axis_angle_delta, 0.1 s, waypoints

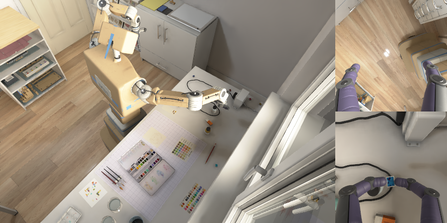R 517 -549 83, 41 8 -91, 18 -98 -1, 13, tips 0 -16 130, 0 14 131. L 370 290 192, 0 0 -100, -34 -94 0, 126, tips 0 75 146, 0 -74 147. Base. Camera -415 -962 1406, 37 40 -84, 76 -65 2

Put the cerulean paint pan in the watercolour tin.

right position: 0.1 0.0 0.0; rotation: -0.22 -0.11 0.97 0.5; gripper: 1.1; thumb: 0.0 0.1 0.0; index: 0.0 -0.2 -0.1
left position: 0.0 0.1 0.0; rotation: -0.98 -0.20 0.05 0.2
base: -1.8 1.8 -9.4
